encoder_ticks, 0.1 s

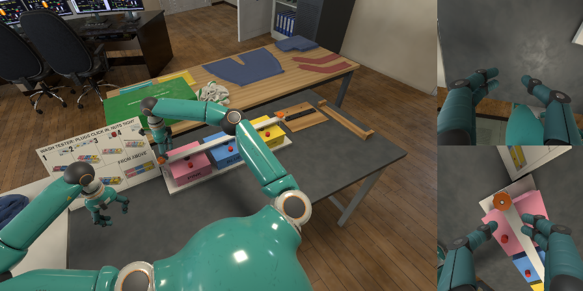R joints 146 32 -90 58 117 -96 82, 566 32 176, 0 0 -100, 91 -41 0, 39, tips 0 -30 145, 12 27 146, -12 26 146. L joints 134 99 -72 127 -59 101 -19, 372 277 165, 0 0 -100, 17 -98 0, 38, tips 0 28 146, 12 -27 147, -12 -27 147. Torso joints 337. Base. Camera -137 56 850, 66 -24 -71, -43 -90 -9
3704,2407,1028,2714,3378,952,2984,39,0,-30,145,12,27,146,-12,26,146,3572,3178,1231,3492,1374,3200,1834,38,0,28,146,12,-27,147,-12,-27,147,337,0,0,2048

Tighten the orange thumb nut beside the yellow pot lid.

3700,2507,1023,2813,3382,957,2980,43,0,-31,145,12,30,146,-12,30,147,3574,3178,1232,3491,1375,3202,1834,38,0,28,146,12,-27,147,-12,-27,147,336,0,0,2048
